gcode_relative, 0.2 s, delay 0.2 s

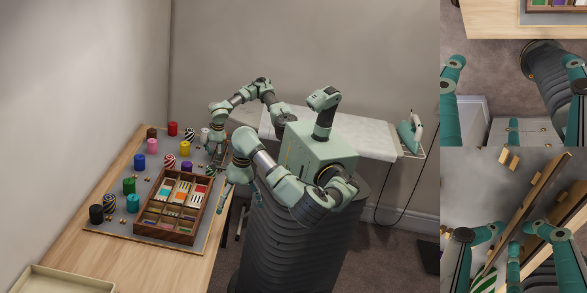R 253 -483 854, -1 0 -100, -87 49 1, 30, tips 0 -23 147, 20 12 146, -20 12 147. L 422 163 1126, 0 0 -100, 0 -100 0, 142, tips 0 82 147, 71 -41 147, -71 -41 147. Base. Camera 900 1118 2014, -32 -78 -54, -94 32 10

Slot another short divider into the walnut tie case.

T1 G91 G1 X0.0 Y0.0 Z0.0 A0.0 B0.0 C0.0 S23.9
T1 M100 (thumb) 0.0 4.8 0.0
T1 M100 (index) -4.0 -3.2 -0.1
T1 M100 (middle) 3.9 -3.0 0.0
